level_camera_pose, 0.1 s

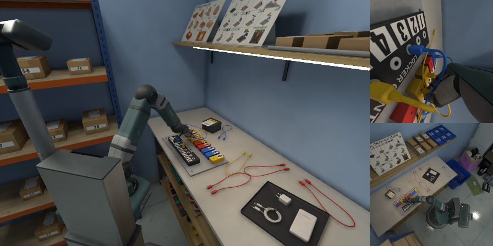R 46 676 1129, 69 71 16, -21 -2 98, 0, tips 11 36 123, 16 58 126, 7 44 63. Base. Camera 742, -1 45 89, 100 3 0
R511669532569571516479498598000t500500500i500500500m500500500 B500500500

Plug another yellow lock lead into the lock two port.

R512671532568572515479499598000t507527489i506470486
